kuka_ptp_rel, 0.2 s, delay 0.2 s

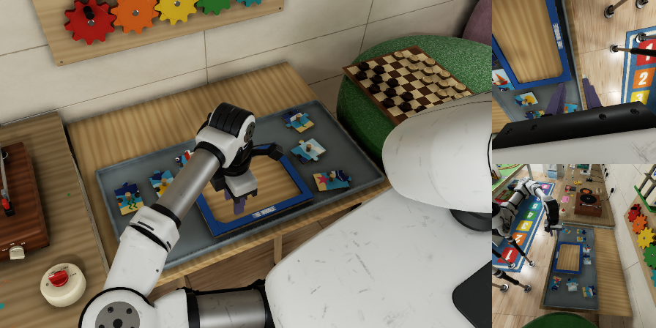R joints -76 99 72 136 70 95 33, 550 33 876, -1 -1 -100, -100 10 1, 32. Torso joints 506. Base. Camera 94 321 1635, 53 -37 -76, -55 -83 2

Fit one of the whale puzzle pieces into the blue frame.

PTP_REL {A1 -2.40, A2 -0.53, A3 3.59, A4 -4.81, A5 3.19, A6 -0.90, A7 -3.28}
